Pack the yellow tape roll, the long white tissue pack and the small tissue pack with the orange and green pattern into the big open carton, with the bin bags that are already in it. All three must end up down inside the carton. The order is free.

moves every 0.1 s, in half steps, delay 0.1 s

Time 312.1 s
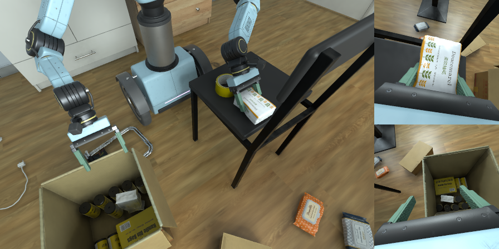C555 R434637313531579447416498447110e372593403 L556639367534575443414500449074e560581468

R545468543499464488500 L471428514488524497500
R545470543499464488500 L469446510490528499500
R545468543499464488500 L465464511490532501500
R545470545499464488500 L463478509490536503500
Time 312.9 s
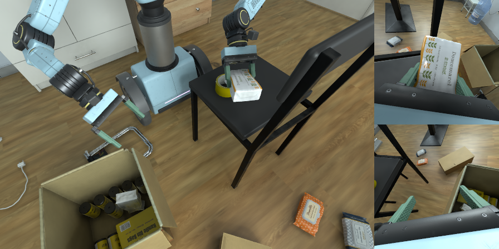C555 R453624332566569471454507412110e366588402 L542620373504564423400496492073e574574481

R543468545499464488500 L461488509490534503500
R544468547499466488500 L461488511490536503500
R542468547499466488500 L459486511492536503500
R542470547499464488500 L461486511492536503500e516454493
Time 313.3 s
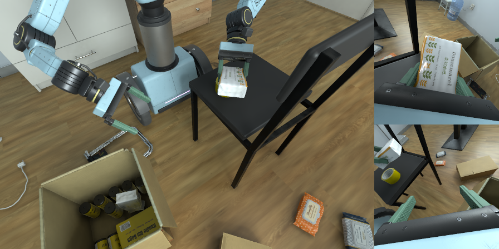C555 R463617342577562489479509403110e368588401 L533618375482559421402494518073e577570484

R541470545499464488500 L461488511490536505500e513444485
R539468545499466488500 L461488513490536505500
R539468545499466488500 L457486513492536503500
R539468545499466488500 L459486513492534503500
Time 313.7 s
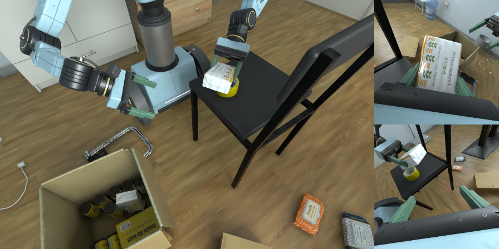C555 R472610352583555510506508401110e373589398 L524615378459553425411494544073e579559481

R539468545499466488500 L463486513490534503500
R538468547499464488500 L467486514490534503500
R538468547499464488500 L465488515492534503500
R535470542499468488500 L465490517494532502500e476476470
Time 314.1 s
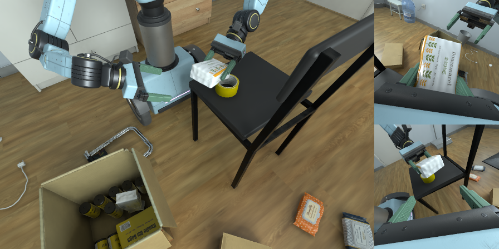C555 R481603362582548531533505406110e381591394 L516612381441547435425497566073e574538468

R529474536497472490500 L469490514494530502500e487494485
R522480528498478494500 L475494512494524502500e491500491
R518486521500484494500 L481496509496516502500e493502492
R511492513 L488498507498510500500e498500498
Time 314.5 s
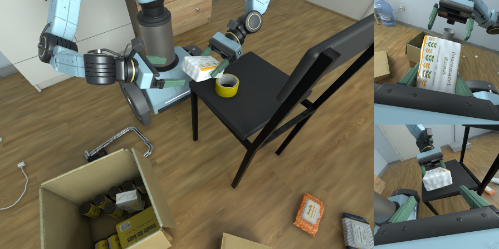C555 R487598369577544546551501414110e390592391 L510610384428544446439499580073e570535463

R504496506500496498500 L496498502e500500500
R500498502500498500500
hold
hold
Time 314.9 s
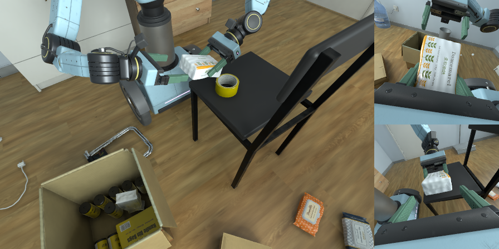C555 R489596371575542551556500417110e392592391 L508610385425543450445500583073e570535463

hold
hold
hold
hold
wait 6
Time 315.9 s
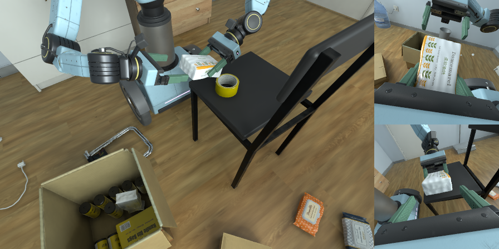C555 R489596371575542551556500417110e392592391 L508610385425543450444500583073e570535463

hold
hold
hold
hold
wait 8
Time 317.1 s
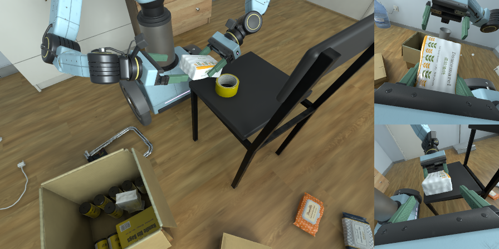C555 R489596371575542551556500417110e392592391 L508610385425543450444500583073e570535463

hold
R511508507
R523516514
R538524525
R546528531500502500500
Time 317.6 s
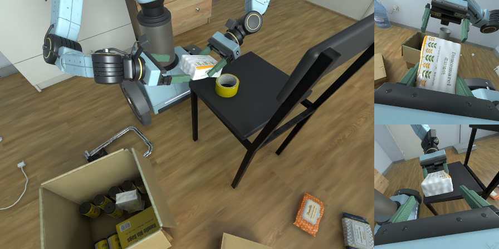C555 R491598373575542551556500417110e393593391 L508610385425543450444500583073e570535463

R544526531
R538522527
R530516520
R521512514
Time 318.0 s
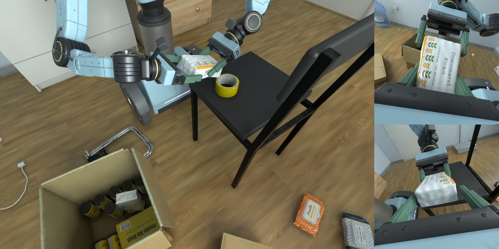C555 R500603379576542550555500417110e399596393 L508610385425543450444500583073e570535463

R511506507
hold
hold
R500500500500500500497
